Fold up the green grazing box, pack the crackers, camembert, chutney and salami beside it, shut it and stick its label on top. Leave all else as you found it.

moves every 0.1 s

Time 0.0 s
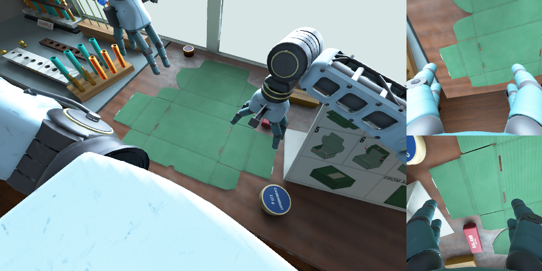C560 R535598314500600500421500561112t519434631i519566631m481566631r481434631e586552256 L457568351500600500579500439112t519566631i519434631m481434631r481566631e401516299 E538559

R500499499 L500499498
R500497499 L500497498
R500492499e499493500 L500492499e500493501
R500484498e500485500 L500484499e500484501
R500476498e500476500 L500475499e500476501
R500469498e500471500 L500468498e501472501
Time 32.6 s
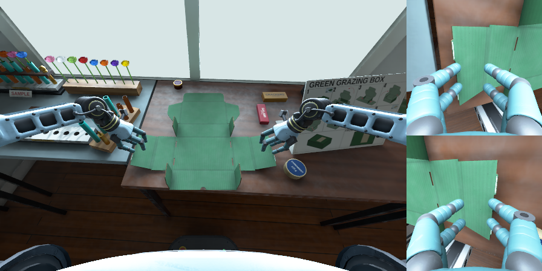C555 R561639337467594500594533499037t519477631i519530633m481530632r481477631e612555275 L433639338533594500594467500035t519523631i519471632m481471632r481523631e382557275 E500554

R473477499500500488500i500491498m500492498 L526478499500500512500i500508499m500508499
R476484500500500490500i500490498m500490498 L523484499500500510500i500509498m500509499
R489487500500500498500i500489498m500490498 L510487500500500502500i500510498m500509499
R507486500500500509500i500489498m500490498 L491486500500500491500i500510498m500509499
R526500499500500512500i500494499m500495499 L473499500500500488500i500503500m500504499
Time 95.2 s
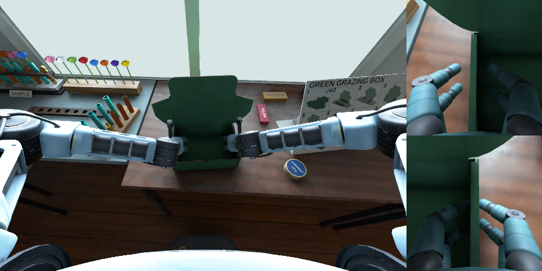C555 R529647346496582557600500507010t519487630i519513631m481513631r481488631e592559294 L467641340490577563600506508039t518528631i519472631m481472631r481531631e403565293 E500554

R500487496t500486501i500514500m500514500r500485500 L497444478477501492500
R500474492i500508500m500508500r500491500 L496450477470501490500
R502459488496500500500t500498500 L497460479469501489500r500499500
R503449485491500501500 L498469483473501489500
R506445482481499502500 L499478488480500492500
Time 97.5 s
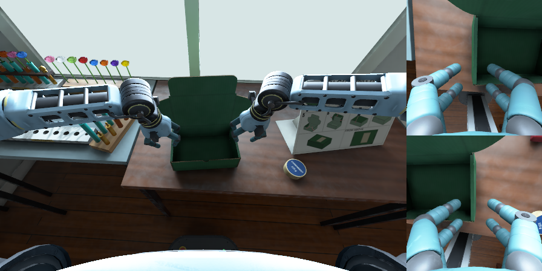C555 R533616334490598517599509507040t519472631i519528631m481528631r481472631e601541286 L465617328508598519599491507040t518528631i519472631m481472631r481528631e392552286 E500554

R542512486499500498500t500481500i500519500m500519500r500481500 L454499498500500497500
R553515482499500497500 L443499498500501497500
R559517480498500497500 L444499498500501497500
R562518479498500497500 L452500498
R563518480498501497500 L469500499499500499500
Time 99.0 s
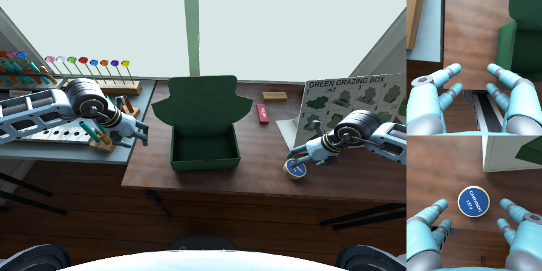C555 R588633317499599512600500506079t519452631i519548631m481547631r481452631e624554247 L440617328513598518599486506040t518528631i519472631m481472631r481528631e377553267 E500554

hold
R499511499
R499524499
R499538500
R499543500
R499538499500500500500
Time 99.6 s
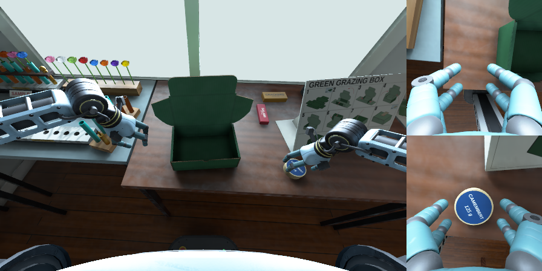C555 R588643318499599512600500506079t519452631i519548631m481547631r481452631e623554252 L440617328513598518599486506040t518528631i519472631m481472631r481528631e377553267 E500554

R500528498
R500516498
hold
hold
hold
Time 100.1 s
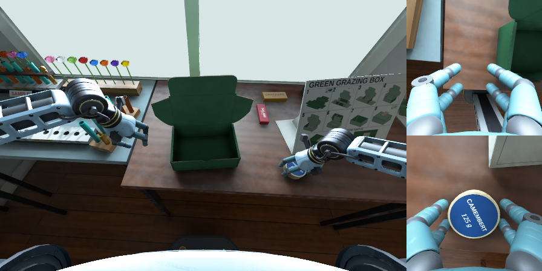C555 R588651317499599512600500506079t519452631i519548631m481547631r481452631e622555255 L440617328513598518599486506040t518528631i519472631m481472631r481528631e377553267 E500554

hold
hold
R500499500
hold
R500498500
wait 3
Rt500505500i500495500m500495500r500505500
hold
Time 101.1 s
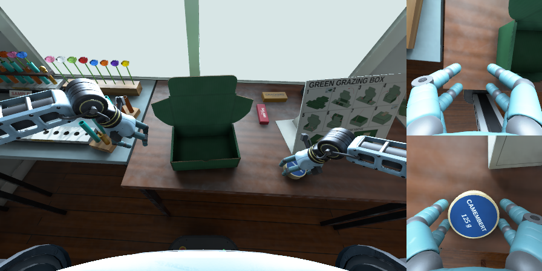C555 R588650318499599512600500506079t519452631i519547631m481547631r481452631e622555255 L440617328513598518599486506040t518528631i519472631m481472631r481528631e377553267 E500554

Rt500505500i500495500m500495500r500505500
Rt500505500i500495500m500495500r500505500
Rt500505500i500495500m500495500r500505500
Rt500505500i500495500m500495500r500505500
Rt500501500i500498500m500498500r500502500
Rt500504500i500493500m500493500r500507500
Rt500508499i500487499m500487499r500512499
Rt500510499i500485499m500485499r500515499
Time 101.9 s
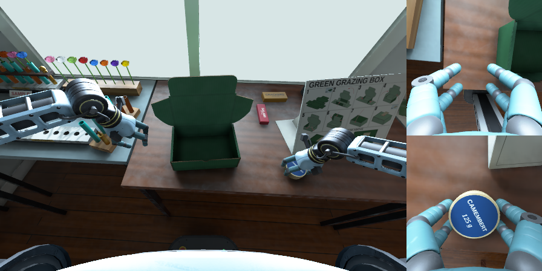C555 R588650318499599512600500506064t519460631i519540631m481540631r481460631e622555255 L440617328513598518599486506040t518528631i519472631m481472631r481528631e377553267 E500554

R499496499
R497477500
R493456500
R477448502
R460452504
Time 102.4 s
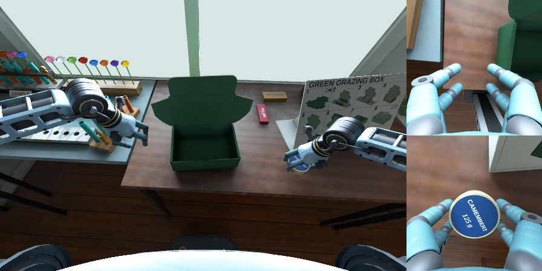C555 R584638318499599512600500506063t519461631i519540631m481540631r481460631e623554252 L440617328513598518599486506040t518528631i519472631m481472631r481528631e377553267 E500554

R444464506
R436473507
R432479507
R431481507500500500500
R431483506e466489555
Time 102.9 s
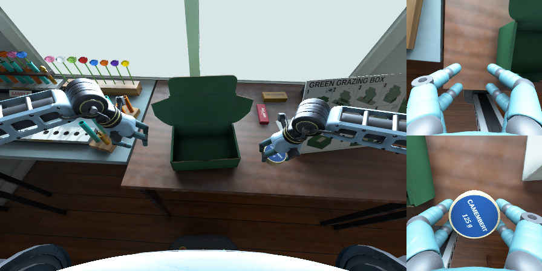C555 R557627321500599512600499506063t519461631i519540631m481540631r481460631e617550268 L440617328513598518599486506040t518528631i519472631m481472631r481528631e377553267 E500554

R431484507 Le499497500
R430487508
R430490510
R430495510
R430497510
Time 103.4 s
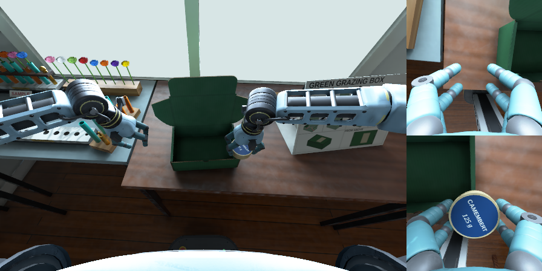C555 R528623325500599512600499506063t519461631i519540631m481540631r481460631e598547289 L440617328513598518599486506040t518528631i519472631m481472631r481528631e377552267 E500554

R429499509
R429500508
R429500508
R431500507
R440500506
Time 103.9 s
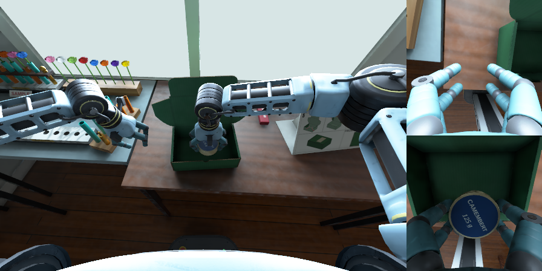C555 R499624329500599512600499506063t519461631i519540631m481540631r481460631e573550302 L440617328513598518599486506040t518528631i519472631m481472631r481528631e378552267 E500554

R453500505
R472500503
R487500502
hold
R501499500
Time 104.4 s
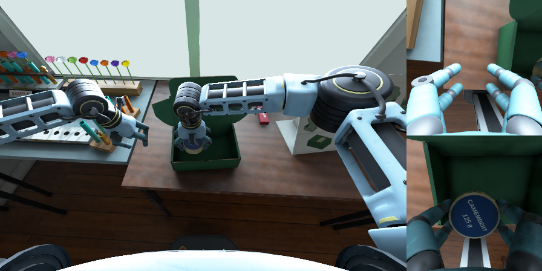C555 R488624330500599512600500506063t519461631i519540631m481540631r481460631e561551304 L441617328513598518599486506040t518528631i519472631m481472631r481528631e378552267 E500554

hold
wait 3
R502499499
hold
R502500498
hold
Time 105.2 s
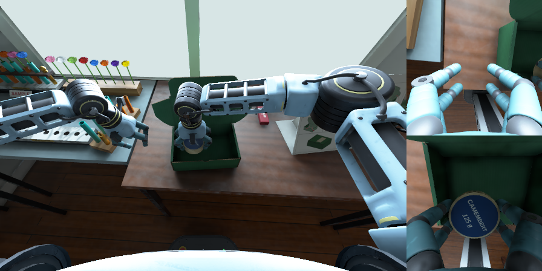C555 R489624330499599512600500506063t519461631i519540631m481540631r481460631e561551304 L440617328513598518599486506040t518528631i519472631m481472631r481528631e378552267 E500554

hold
R501499499
hold
R501509499
R501527499
R501544499
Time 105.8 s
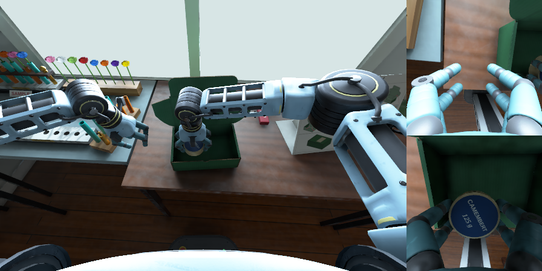C555 R489627330499599512600500506063t519461631i519540631m481540631r481460631e561553304 L440617328513598518599486506040t518528631i519472631m481472631r481528631e378552267 E500554

R501552499
R501551499
R502543498
R502533498
R502522498
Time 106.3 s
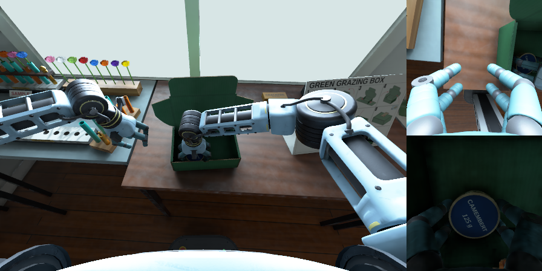C555 R489648330500599512600500506063t519461631i519540631m481540631r481460631e557563303 L440617328513598518599486506040t518528631i519472631m481472631r481528631e378552267 E500554

R501513499
hold
hold
hold
hold
R501502499t500504500i500493500m500493500r500507500 L494479507505500503500
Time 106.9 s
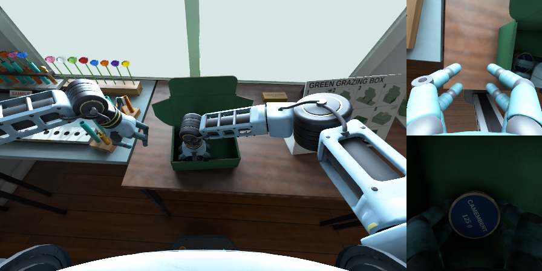C555 R489650331499599512600500506063t519461631i519540631m481540631r481461631e557565303 L440617328513598518599486506040t518528631i519472631m481472631r481528631e378553267 E500554

Rt500499500i500499500m500499500r500499500 L487459514510499506500
Rt500498500i500502500m500502500r500498500 L482444520513499509500
Rt500496500i500504500m500504500r500496500 L481441521514499510500
Rt500496500i500505500m500505500r500496500 L484447519512499509500
R501495499 L487456515510499508500
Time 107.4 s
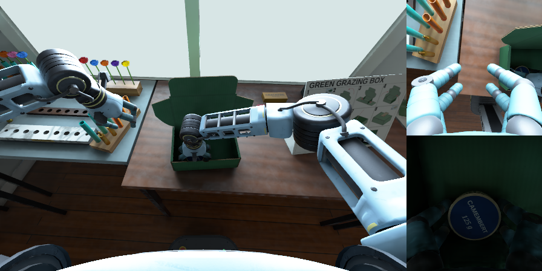C555 R489651330500599512600500506069t519458631i519543631m481543631r481458631e557565303 L434599335504595532600494506040t518528631i519472631m481472631r481528631e377548265 E500554

R501475499t500498500i500501500m500502500e502485503 L492471509507499505500
R502452499500501500500e508472504
R507437500500505500500
R515434500500511500500
R528443501499522500500
